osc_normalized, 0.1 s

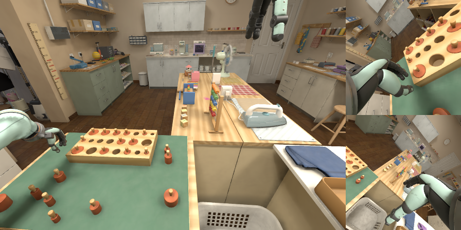R 464 -98 507, 0 0 -100, 100 0 0, 81, tips 13 -10 103, 18 89 104, 3 90 105. L 550 532 119, 0 1 -100, -96 -29 0, 24, tips 13 -21 105, 20 -58 106, 6 -58 105. Base. Head 7 20. Camera 180 13 511, 86 12 -50, 13 -99 -2

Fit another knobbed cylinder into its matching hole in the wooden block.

[0.000, 0.000, 0.000, 0.000, 0.000, 0.000, -1.00, 0.000, 0.000, 0.000, 0.000, 0.000, 0.000, 0.000, 0.000, 0.000, -0.126, 0.064, -0.004, -0.004, 0.002, -0.029, 0.40, 0.000, 0.000, 0.000, 0.000, 0.000, 0.000, 0.000, 0.000, 0.000, 0.000, 0.000, 0.000, 0.000, 0.000]
